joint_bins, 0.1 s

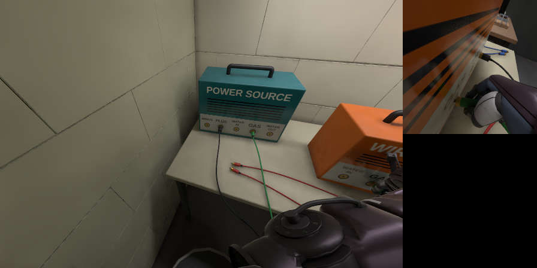R joints 33 117 -111 82 78 -16 141, 16 -719 862, 37 -18 -91, -74 -65 -17, 0, tips 11 39 101, 20 51 106, 4 41 100, -9 36 47, -18 35 43. Torso joints 632. Base. Head -28 43. Camera 116 -39 1360, 65 -34 -68, -46 -89 0

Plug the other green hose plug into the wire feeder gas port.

128 128 128 128 128 128 128 0 128 128 128 128 128 128 128 128 128 128 128 128 128 128 128 128 128 128 128 128 128
